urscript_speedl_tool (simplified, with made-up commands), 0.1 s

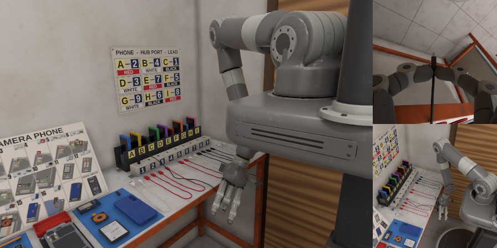R 114 548 764, -40 90 -16, -19 -26 -95, 1, tips 0 -15 157, 30 124 158, 0 9 160, -30 126 155. Base. Camera 1267, -1 27 96, 100 4 0

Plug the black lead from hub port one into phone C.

speedl(in_tool([-0.005, 0.012, -0.026, 0.00, 0.00, 0.00]), a=5)
rq_move(255)
set_thumb([0.000, 0.000, 0.000])
set_index([0.000, 0.000, 0.000])
set_middle([0.000, 0.000, 0.000])
set_ring([0.000, 0.000, 0.000])
set_base([0.000, 0.000, 0.00])
